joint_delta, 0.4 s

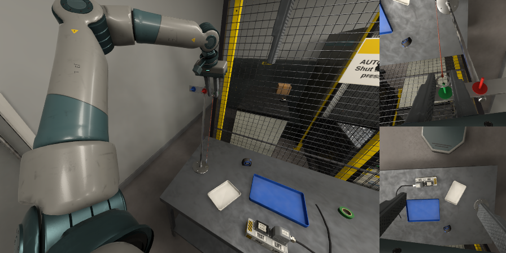R joints 155 3 -112 71 -25 100 -119, 441 51 1607, 0 0 -100, 0 100 0, 128. L joints -30 137 38 97 -72 65 -130, 677 382 1420, 46 9 -88, -19 98 0, 25. Torso joints 879. Camera 123 61 1625, 64 55 -54, 65 -76 0

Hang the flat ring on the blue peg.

R500500500500500499500500 L525459488513491516476490
